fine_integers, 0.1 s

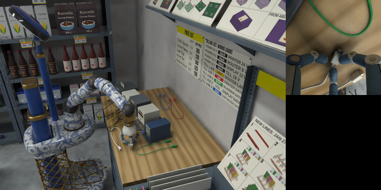R 330 -480 860, 0 0 -100, -97 -26 0, 27, tips 0 -22 133, 18 10 132, -19 11 133. Base. Camera -64 -1529 1790, 37 80 -46, 90 -43 -2
32968,-48044,85958,-24897,19155,-45,2664,0,-2152,13285,1782,1046,13187,-1874,1110,13256,0,0,0

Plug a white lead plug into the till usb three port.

32882,-47959,85835,-25720,18058,-236,2701,0,-2147,13307,1728,989,13391,-1881,1123,13249,-3,2,3
